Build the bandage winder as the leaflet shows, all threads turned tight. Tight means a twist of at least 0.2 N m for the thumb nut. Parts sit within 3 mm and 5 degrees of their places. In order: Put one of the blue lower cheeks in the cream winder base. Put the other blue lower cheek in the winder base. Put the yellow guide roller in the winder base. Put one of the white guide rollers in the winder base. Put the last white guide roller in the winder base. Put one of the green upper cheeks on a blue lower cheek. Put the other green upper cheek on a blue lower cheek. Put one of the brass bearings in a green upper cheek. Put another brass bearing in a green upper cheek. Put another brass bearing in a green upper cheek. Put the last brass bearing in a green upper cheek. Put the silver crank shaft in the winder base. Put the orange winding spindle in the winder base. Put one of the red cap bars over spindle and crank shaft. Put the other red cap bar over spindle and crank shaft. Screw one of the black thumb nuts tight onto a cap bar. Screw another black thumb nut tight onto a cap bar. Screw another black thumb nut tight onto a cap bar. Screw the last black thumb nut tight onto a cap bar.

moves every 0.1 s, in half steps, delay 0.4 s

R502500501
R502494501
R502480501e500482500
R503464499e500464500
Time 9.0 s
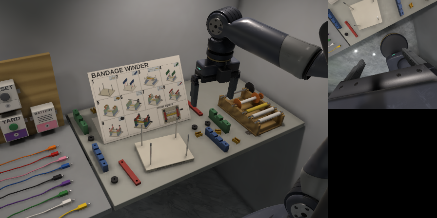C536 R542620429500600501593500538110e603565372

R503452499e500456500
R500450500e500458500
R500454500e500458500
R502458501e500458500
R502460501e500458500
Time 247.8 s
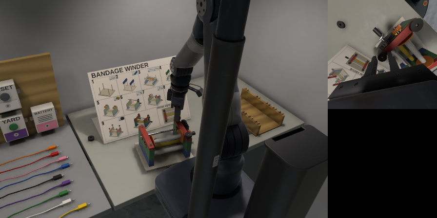C536 R521680487500600501496501400032e538553441

R500500500500384500500
R500500500500382500500
R501498498500384500500
R503498499500384500500
R502500501500382500500
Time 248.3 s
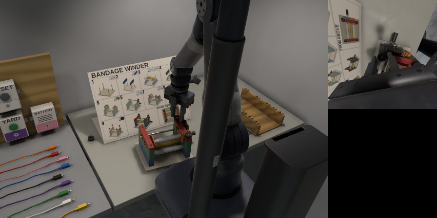C536 R521681487500600501592500461032e538553441

R500500500500382500500
R500500500500384500500
R501498498500384500500
R503500499500384500500
R502500501500382500500
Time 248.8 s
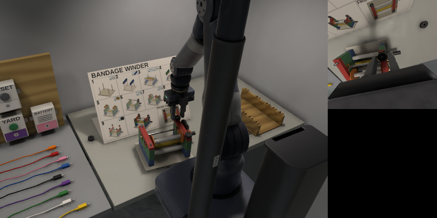C536 R521680487500600501577500564032e538553442

R500500500500384500500
R500498500500398500485
R501498498502476501500
R503500499502560501500
R503500499500600500500
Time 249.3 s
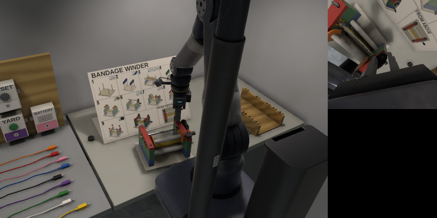C536 R521681487500600500479500598032e538553442

R503500499498608499500
R503500499498608499500
R503500499500608500490
R503500497500608500500
R503500497500608500500
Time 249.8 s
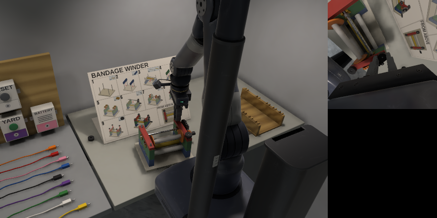C536 R521680487500600501499499600024e538553441

R503500497500606500500
R503500497500608500500
R502500496500608500500
R502500496500606500500
R502500496499606502500
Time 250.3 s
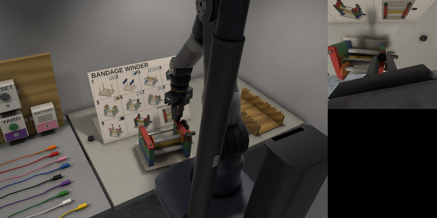C536 R521680487500600501585499553024e538553441

R502500496499608502500
R502498496500608500500
R501498498500608500500
R501498498500606500500
R501498498500608500500
